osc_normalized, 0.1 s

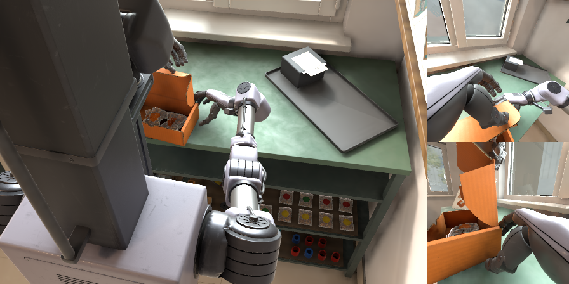R 668 48 835, -20 67 -72, 74 58 34, 62, tips 15 9 124, 24 85 125, 5 85 125, -14 86 122, -36 86 110. L 667 101 1032, -29 -63 -72, -95 27 15, 44, tips 16 -18 124, 23 -76 125, 5 -77 125, -13 -77 122, -35 -78 110. Base. Camera -305 -255 1866, 63 16 -76, 23 -97 -2

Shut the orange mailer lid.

[0.000, 0.000, 0.000, 0.000, 0.000, 0.000, -0.29, 0.000, 0.000, 0.000, 0.000, 0.000, 0.000, 0.000, 0.000, 0.000, 0.000, 0.000, 0.000, 0.000, 0.000, 0.000, -0.080, 0.007, -0.040, -0.006, -0.044, -0.001, 0.06, 0.000, 0.000, 0.000, 0.000, 0.000, 0.000, 0.000, 0.000, 0.000, 0.000, 0.000, 0.000, 0.000, 0.000, 0.000, 0.000, 0.000, 0.000]
